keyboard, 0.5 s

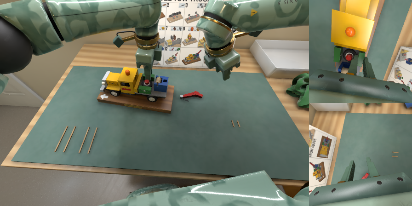R 245 308 350, 49 86 15, 29 0 -96, 35. L -22 328 361, 0 100 0, 18 0 98, 16. Base. Head -10 55. Camera 434, 0 82 57, 100 0 0

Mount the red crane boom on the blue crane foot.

L> r7 z15
